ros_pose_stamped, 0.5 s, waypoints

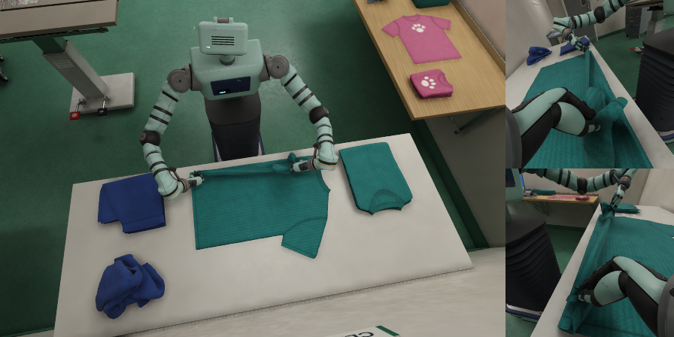R 481 -234 57, -65 0 -76, 19 97 -16, 0, tips 12 28 105, 18 41 105, 3 42 105. L 526 243 91, -45 0 -89, -21 97 11, 0, tips 12 -31 105, 18 -43 106, 3 -44 106. Base. Camera 930 -35 1147, -37 6 -93, 18 98 0
right_pose: {position: {x: 0.4814, y: -0.2341, z: 0.0570}, orientation: {x: -0.120, y: -0.931, z: 0.041, w: 0.343}}
right_gripper: {position: 0.0004}
right_thumb: {thumb_x: 0.0122, thumb_y: 0.0284, thumb_z: 0.1051}
right_index: {index_x: 0.0181, index_y: 0.0408, index_z: 0.1051}
right_middle: {middle_x: 0.0030, middle_y: 0.0421, middle_z: 0.1055}
left_pose: {position: {x: 0.5259, y: 0.2433, z: 0.0905}, orientation: {x: 0.118, y: -0.965, z: -0.030, w: 0.232}}
left_gripper: {position: 0.0001}
left_thumb: {thumb_x: 0.0124, thumb_y: -0.0308, thumb_z: 0.1052}
left_index: {index_x: 0.0183, index_y: -0.0431, index_z: 0.1058}
left_middle: {middle_x: 0.0033, middle_y: -0.0440, middle_z: 0.1059}
base: {forward: 0.0000, left: 0.0000, turn_left: 0.000}

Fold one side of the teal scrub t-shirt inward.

right_pose: {position: {x: 0.5014, y: -0.2353, z: 0.0379}, orientation: {x: -0.137, y: -0.909, z: 0.057, w: 0.389}}
right_gripper: {position: 0.0000}
right_thumb: {thumb_x: 0.0192, thumb_y: 0.0703, thumb_z: 0.0794}
right_index: {index_x: 0.0144, index_y: 0.0141, index_z: 0.0881}
right_middle: {middle_x: 0.0049, middle_y: 0.0271, middle_z: 0.0964}
left_pose: {position: {x: 0.5645, y: 0.2434, z: 0.0530}, orientation: {x: 0.140, y: -0.960, z: -0.037, w: 0.239}}
left_gripper: {position: 0.0000}
left_thumb: {thumb_x: 0.0187, thumb_y: -0.0721, thumb_z: 0.0785}
left_index: {index_x: 0.0139, index_y: -0.0143, index_z: 0.0878}
left_middle: {middle_x: 0.0045, middle_y: -0.0289, middle_z: 0.0969}
base: {forward: 0.0001, left: -0.0002, turn_left: 0.000}
